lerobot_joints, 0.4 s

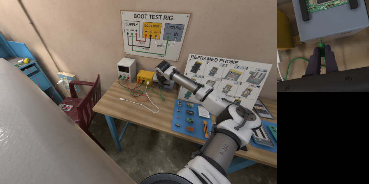R joints 20 90 -87 95 67 -79 59, 815 279 54, 44 14 -89, 30 -95 0, 11. Torso joints 610. Base. Camera 236 50 548, 59 44 -68, 60 -80 0
{"j1.pos": 19.9, "j2.pos": 90.0, "j3.pos": -87.0, "j4.pos": 95.0, "j5.pos": 66.9, "j6.pos": -78.5, "j7.pos": 59.2, "grip.pos": 10, "t1.pos": 610.2, "forward.pos": 0.0, "left.pos": 0.0, "turn_left.pos": 0.0}

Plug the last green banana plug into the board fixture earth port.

{"j1.pos": 18.9, "j2.pos": 89.7, "j3.pos": -87.1, "j4.pos": 92.4, "j5.pos": 65.6, "j6.pos": -77.4, "j7.pos": 58.2, "grip.pos": 0, "t1.pos": 610.2, "forward.pos": -0.1, "left.pos": -0.1, "turn_left.pos": 0.0}
